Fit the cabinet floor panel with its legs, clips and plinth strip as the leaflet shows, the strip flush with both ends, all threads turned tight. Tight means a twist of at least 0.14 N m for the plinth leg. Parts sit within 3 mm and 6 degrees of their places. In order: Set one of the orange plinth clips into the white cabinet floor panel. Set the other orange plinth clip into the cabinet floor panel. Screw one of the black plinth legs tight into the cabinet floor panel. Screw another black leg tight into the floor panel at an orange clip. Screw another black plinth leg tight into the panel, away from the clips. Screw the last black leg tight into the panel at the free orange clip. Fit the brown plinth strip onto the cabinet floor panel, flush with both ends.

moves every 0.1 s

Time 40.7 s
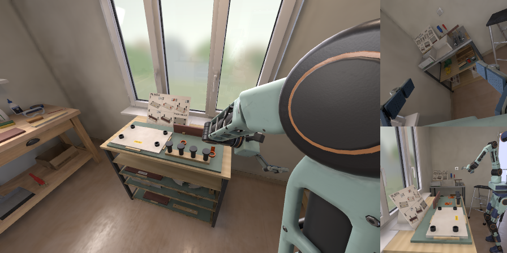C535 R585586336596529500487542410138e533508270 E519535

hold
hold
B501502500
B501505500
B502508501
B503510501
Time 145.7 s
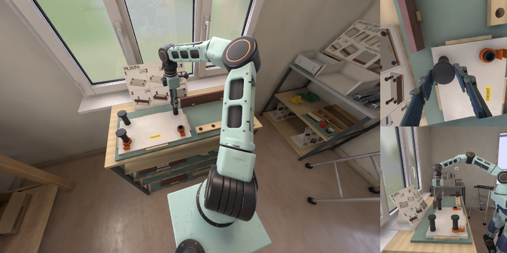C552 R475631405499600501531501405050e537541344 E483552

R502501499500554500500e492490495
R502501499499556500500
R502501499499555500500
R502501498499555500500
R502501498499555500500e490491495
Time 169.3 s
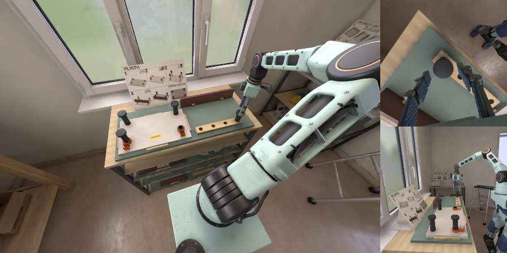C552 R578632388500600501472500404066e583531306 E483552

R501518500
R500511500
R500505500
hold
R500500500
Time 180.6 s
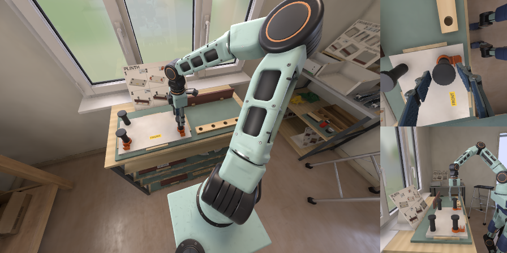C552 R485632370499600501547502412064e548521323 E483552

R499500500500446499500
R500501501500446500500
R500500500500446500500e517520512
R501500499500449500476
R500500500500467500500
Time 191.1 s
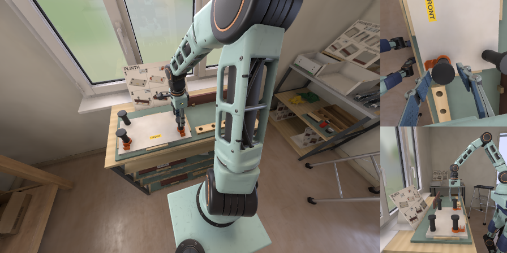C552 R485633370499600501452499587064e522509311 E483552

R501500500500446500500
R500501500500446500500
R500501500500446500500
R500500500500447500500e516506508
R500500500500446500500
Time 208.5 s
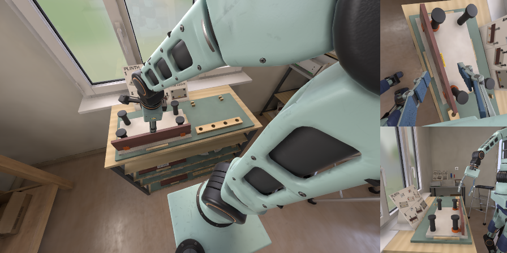C552 R456607341472591530476463590070e529498267 E483552

hold
hold
hold
hold
hold
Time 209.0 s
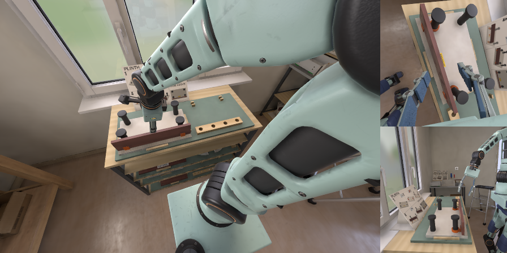C552 R456607341472591530476463590070e529498267 E483552

done
